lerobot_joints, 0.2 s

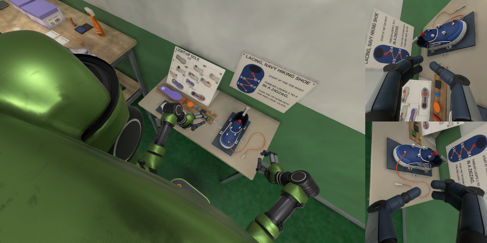R joints 13 -8 105 27 -98 -35, 497 -166 211, 62 58 -53, 65 0 76, 18, tips 0 -18 129, 12 17 131, -12 17 131. L joints 18 -12 106 29 -89 -43, 493 189 212, 71 -56 -42, -51 -1 -86, 12, tips 0 15 145, 12 -14 147, -12 -14 147. Torso joints 834. Base. Head 37 62. Camera 83 39 1000, 37 28 -89, 60 -80 0
{"right_j1.pos": 13.1, "right_j2.pos": -7.9, "right_j3.pos": 104.8, "right_j4.pos": 26.7, "right_j5.pos": -98.3, "right_j6.pos": -34.7, "right_grip.pos": 14, "right_thumb_x.pos": 0.0, "right_thumb_y.pos": -17.9, "right_thumb_z.pos": 129.2, "right_index_x.pos": 11.5, "right_index_y.pos": 16.8, "right_index_z.pos": 130.5, "right_middle_x.pos": -11.5, "right_middle_y.pos": 16.8, "right_middle_z.pos": 130.5, "left_j1.pos": 17.9, "left_j2.pos": -12.0, "left_j3.pos": 105.8, "left_j4.pos": 28.7, "left_j5.pos": -89.2, "left_j6.pos": -43.4, "left_grip.pos": 10, "left_thumb_x.pos": 0.0, "left_thumb_y.pos": 15.3, "left_thumb_z.pos": 145.2, "left_index_x.pos": 11.5, "left_index_y.pos": -14.2, "left_index_z.pos": 146.8, "left_middle_x.pos": -11.5, "left_middle_y.pos": -14.2, "left_middle_z.pos": 146.8, "t1.pos": 834.2, "forward.pos": 0.0, "left.pos": 0.0, "turn_left.pos": 0.0, "pan.pos": 36.9, "tilt.pos": 62.4}

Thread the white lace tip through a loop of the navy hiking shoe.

{"right_j1.pos": 13.1, "right_j2.pos": -7.9, "right_j3.pos": 104.8, "right_j4.pos": 26.7, "right_j5.pos": -98.3, "right_j6.pos": -34.7, "right_grip.pos": 14, "right_thumb_x.pos": 0.0, "right_thumb_y.pos": -18.1, "right_thumb_z.pos": 129.3, "right_index_x.pos": 11.5, "right_index_y.pos": 17.2, "right_index_z.pos": 130.4, "right_middle_x.pos": -11.5, "right_middle_y.pos": 17.2, "right_middle_z.pos": 130.4, "left_j1.pos": 15.8, "left_j2.pos": -11.7, "left_j3.pos": 105.7, "left_j4.pos": 28.6, "left_j5.pos": -88.6, "left_j6.pos": -41.9, "left_grip.pos": 10, "left_thumb_x.pos": 0.0, "left_thumb_y.pos": 15.3, "left_thumb_z.pos": 145.6, "left_index_x.pos": 11.5, "left_index_y.pos": -14.6, "left_index_z.pos": 147.0, "left_middle_x.pos": -11.5, "left_middle_y.pos": -14.6, "left_middle_z.pos": 147.0, "t1.pos": 834.2, "forward.pos": -1.8, "left.pos": 6.0, "turn_left.pos": 0.2, "pan.pos": 36.9, "tilt.pos": 62.4}
